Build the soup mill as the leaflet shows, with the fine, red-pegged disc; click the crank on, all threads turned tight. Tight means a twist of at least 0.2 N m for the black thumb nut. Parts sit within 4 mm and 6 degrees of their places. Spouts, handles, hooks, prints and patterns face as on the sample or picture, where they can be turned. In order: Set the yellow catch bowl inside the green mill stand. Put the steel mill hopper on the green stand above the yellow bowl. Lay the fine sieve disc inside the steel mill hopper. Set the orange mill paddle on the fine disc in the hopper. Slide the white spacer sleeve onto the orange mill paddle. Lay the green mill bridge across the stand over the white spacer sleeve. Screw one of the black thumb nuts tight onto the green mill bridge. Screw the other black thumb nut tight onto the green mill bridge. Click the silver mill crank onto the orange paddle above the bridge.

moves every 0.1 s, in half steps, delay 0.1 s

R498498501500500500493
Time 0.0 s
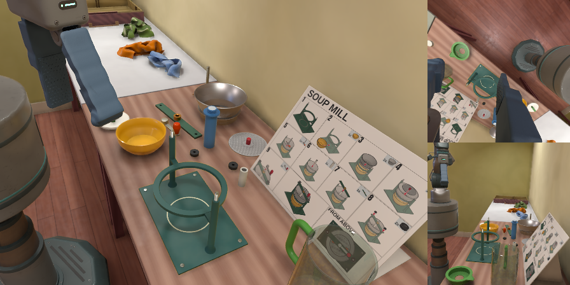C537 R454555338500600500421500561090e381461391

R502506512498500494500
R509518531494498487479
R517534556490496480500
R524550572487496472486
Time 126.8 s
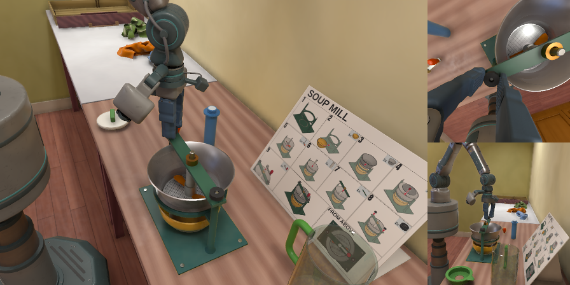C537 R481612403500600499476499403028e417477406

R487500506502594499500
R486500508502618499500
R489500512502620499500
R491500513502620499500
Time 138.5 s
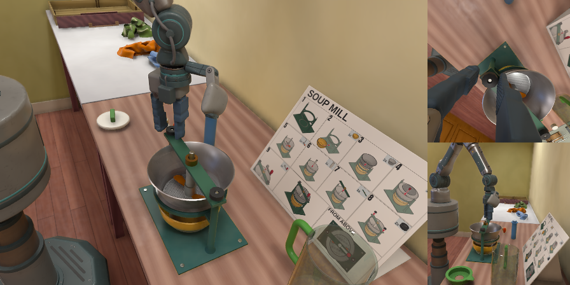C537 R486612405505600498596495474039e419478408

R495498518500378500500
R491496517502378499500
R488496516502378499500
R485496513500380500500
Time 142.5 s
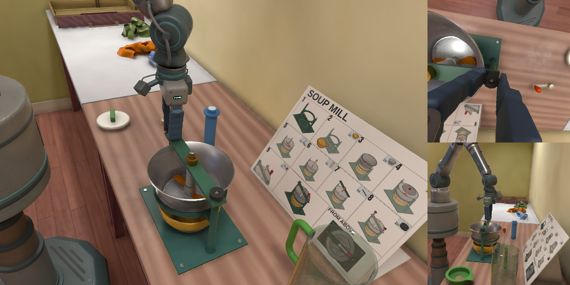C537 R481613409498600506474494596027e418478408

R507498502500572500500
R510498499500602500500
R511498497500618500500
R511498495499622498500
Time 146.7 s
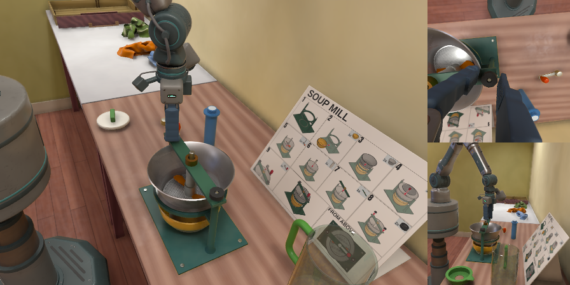C537 R480612410498600505467494594039e418477408

R484498488500378500500
R485498486500378500500
R488498483500378500500
R492498481500380500500
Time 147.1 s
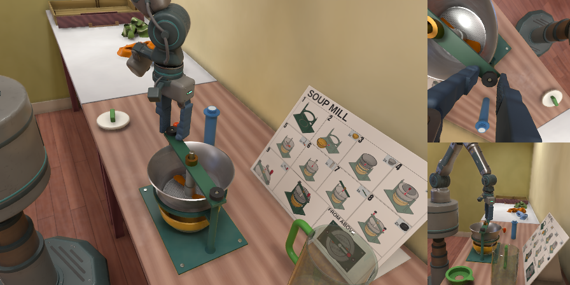C537 R478612408495600502407494536039e418477408

R497498482498380501500
R501496483498378501500
R506496484498378501500
R510498484500380500500
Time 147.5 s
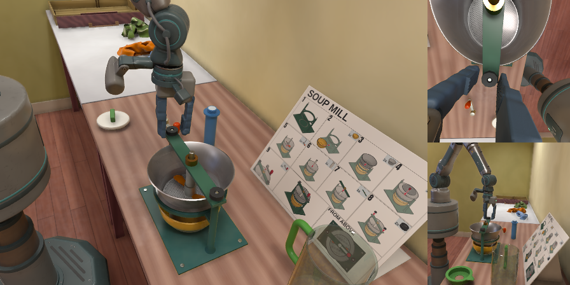C537 R478612404494600497413494452039e418477408

R511498486500388500461
R507498496499428498500
R502498501499470498500
R499498504
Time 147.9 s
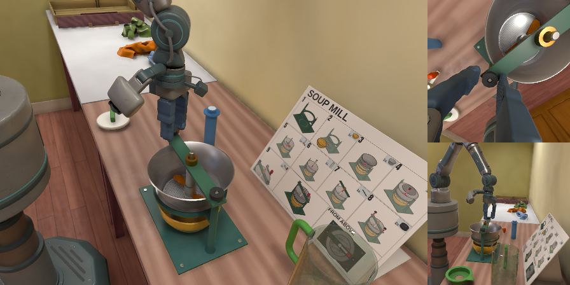C537 R480613403497600495459494409028e418478408

hold
hold
R493498504500550500500
R488498508500598500500
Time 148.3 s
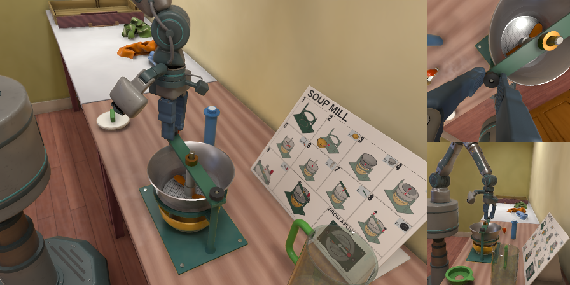C537 R480613403497600494458494409027e418478408

R486498510500620500500
R489498514500620500500
R492498515502622499500
R494498514502622499500
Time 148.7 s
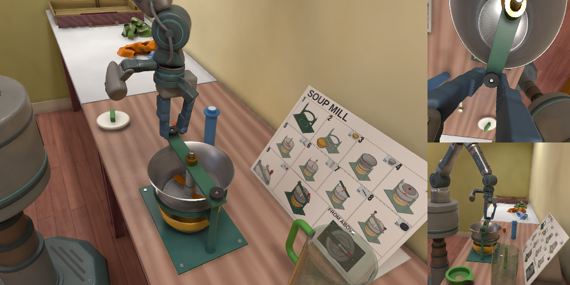C537 R478613405494600498404493472027e419478408

R498498515502622499500
R500498515502622499500
R504498513501622498500
R506498513499622498500
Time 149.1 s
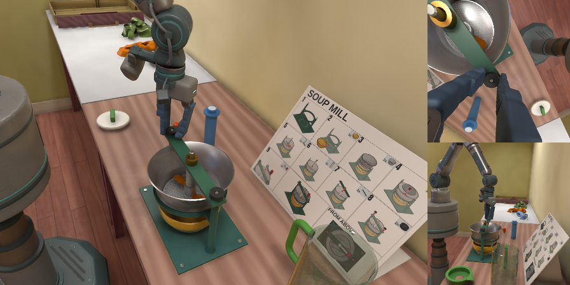C537 R479613408494600503417494555027e419478408

R509498510500622500500
R511498507502622499500
R513498502501622498500
R513498500499622498500
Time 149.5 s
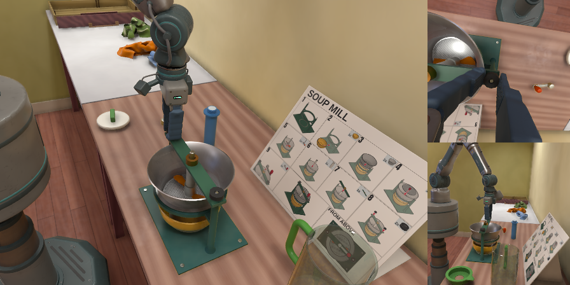C537 R481613410498600506489494599027e419478408

R511498497499622498500
R511498495499622498500
R510498491498620499500
R507498488498620499500
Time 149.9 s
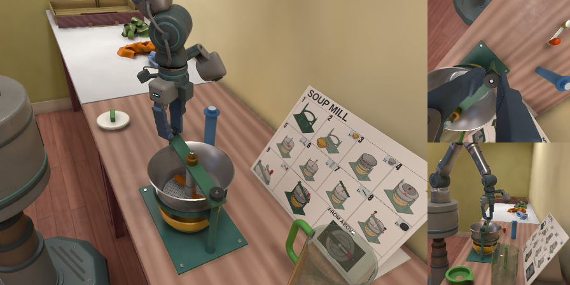C537 R484613409504600505569494572027e418478408

R504498486498622501500
R502498485498614501500
R499498490498574501500
R497498497498530501500
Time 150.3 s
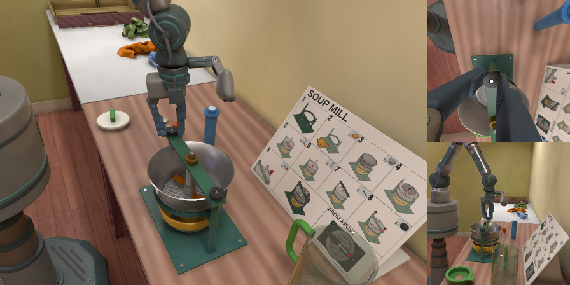C537 R485613406506600500600494499027e418478408

R498498499
hold
R498498499500502500500
R497498497500516500500
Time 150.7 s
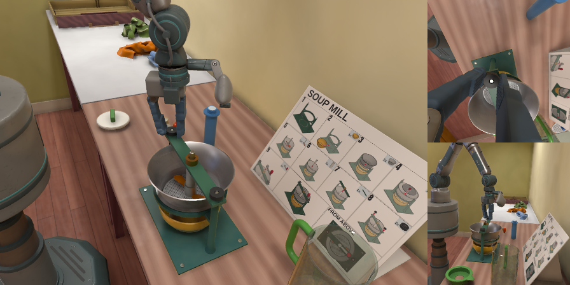C537 R485613406506600500600494494027e418478408

R496498495500530500500
R496498495500538500500
R496498495500540500500
R496498495500542500500
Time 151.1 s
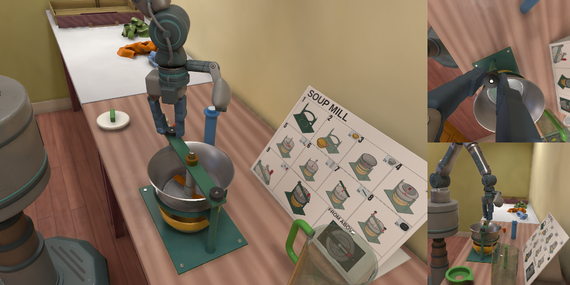C537 R485613405506600498596494473027e418478408

R494498495500540500500
R494498495500530500500
R495498497500520500500
R495498497500514500500
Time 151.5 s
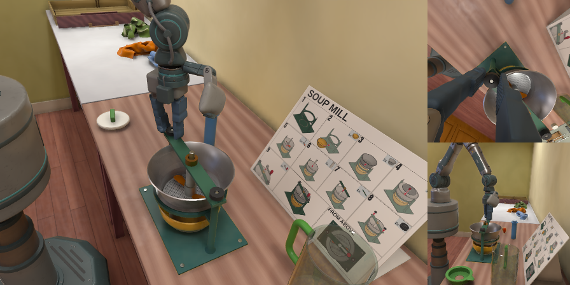C537 R485613404506600497587494452027e418478408

R495498497500512500500
R495498497500514500500
R495498497500516500500
R494498495500524500500
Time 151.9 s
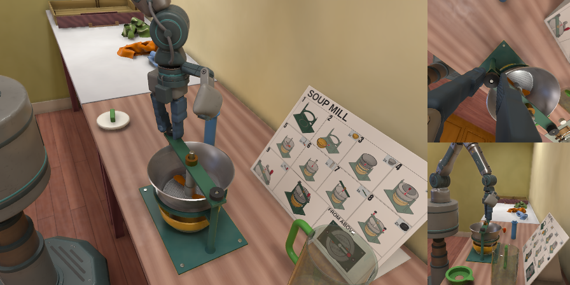C537 R485613404505600496581493442027e418478408

R494498495500534500500
R493498496500540500500
R493498496500540500500
R493498496500540500500
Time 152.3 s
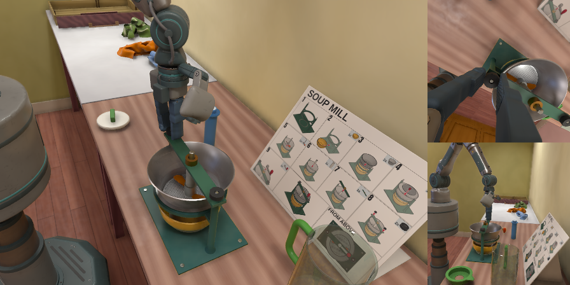C537 R484613403504600495566493425027e418478408

R498498501500496500500
hold
hold
hold
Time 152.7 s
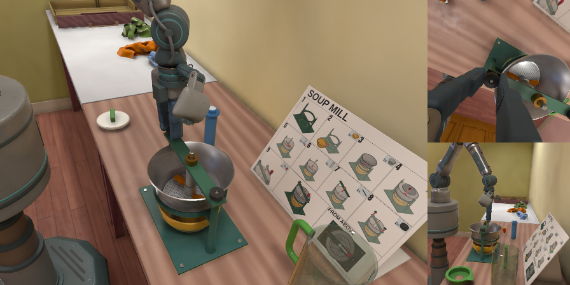C537 R484613403504600495564493423027e418478408

hold
R495496497500516500500
R493496496500536500500
R491496497500546500500
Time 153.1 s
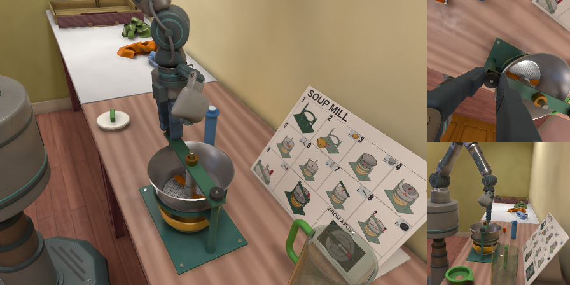C537 R484613403503600494555493417027e418478408

R491496497500544500500
R491496498500530500500
hold
hold
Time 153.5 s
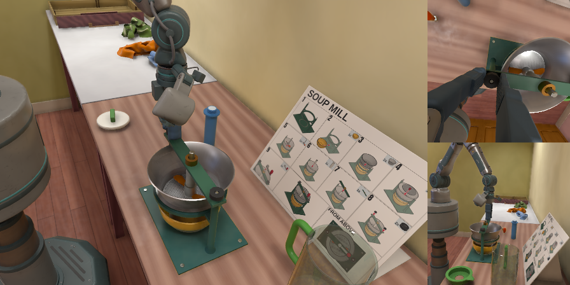C537 R483613403502600494538494408026e418478408

hold
R496496499500500500500
hold
hold
hold
R498498499
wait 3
R498498499500500500513
hold
hold
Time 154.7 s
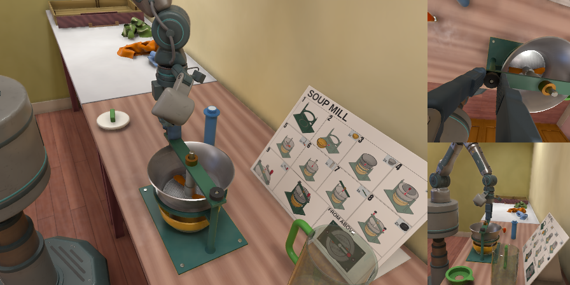C537 R483613403502600494538494408028e419478408

hold
hold
hold
R497478505499500498500
R498458513500494494500
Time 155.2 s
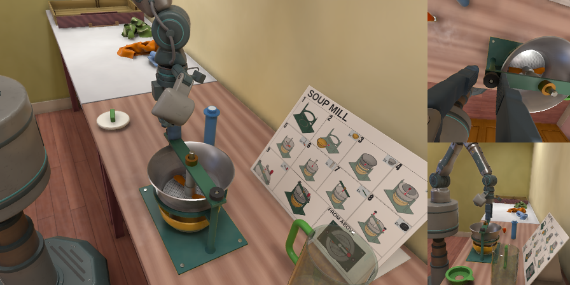C537 R483613403502600494538494408040e419478408

R497450545500476485500
R497452578500456479500
R497452607498446473500
R500470602498442473503
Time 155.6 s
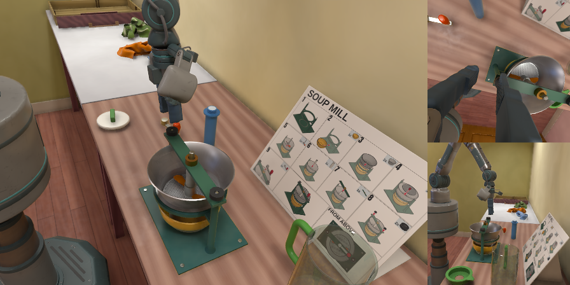C537 R483603416517599496559487420040e408470414

R499482601499440477500
R494488606500440479500
R489492610496440480500
R485494611495442483500
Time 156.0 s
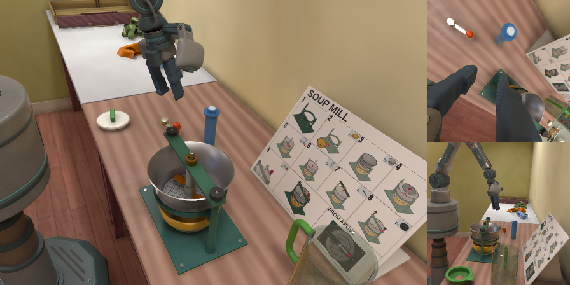C537 R483601438532595504583474451043e402468421

R483498610493442490500
R481504608492442494500
R479520604491442498500
R475540597488444502500
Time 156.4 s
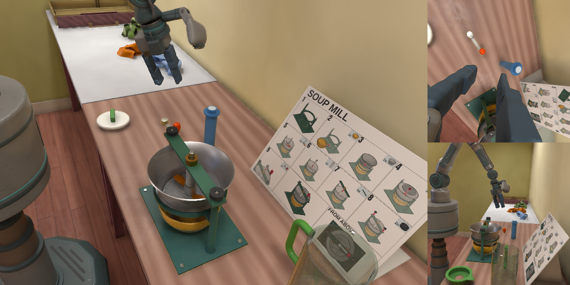C537 R479602460533594511594468490043e402469429

R475562583485448507500
R476578572485450511500
R479588561484452515500
R479592554483452520500
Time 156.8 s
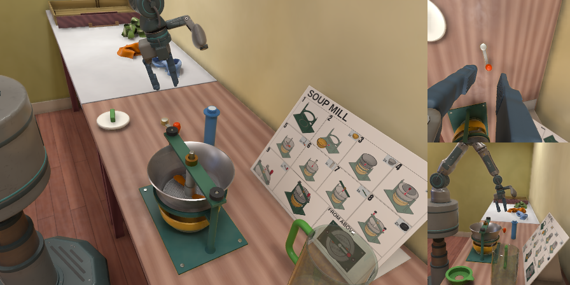C537 R475617475522597510593476528043e411478441

R478590551482454522500
R478588546484456524500
R480578537487464521500
R485568526490474516500
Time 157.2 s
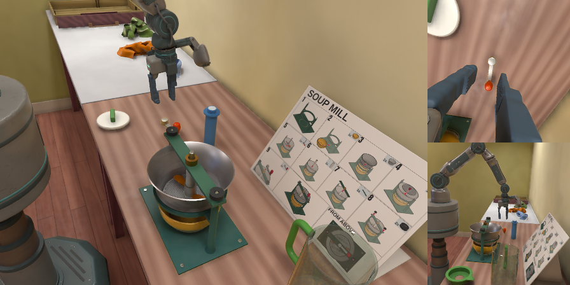C537 R471636485504600502582496557043e422494453

R489548514496486507500
R495532506
R498514501502500499500
R498502501500500500500
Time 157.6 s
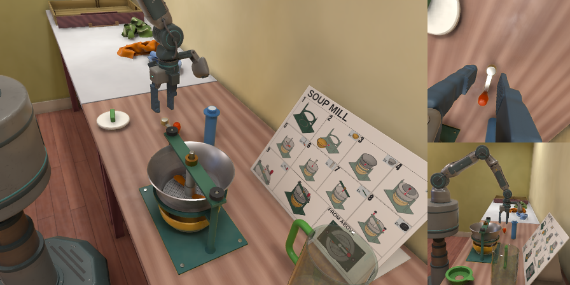C537 R470644487500600500578500562043e426501457

hold
hold
R498498499
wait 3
R498516499
